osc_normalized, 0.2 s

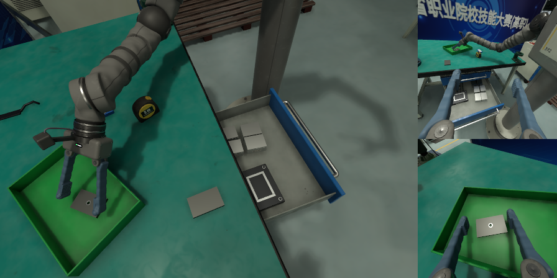R 656 -678 848, 67 -37 -64, -48 -88 -1, 94. L 445 123 1096, -22 -93 -30, -97 23 0, 124. Camera 850 -355 1351, -52 0 -85, 13 99 -8

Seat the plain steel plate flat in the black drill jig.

[0.067, 0.210, 0.135, -0.004, 0.001, -0.221, -0.42, 0.000, 0.000, 0.000, 0.000, 0.000, 0.000, -1.00]
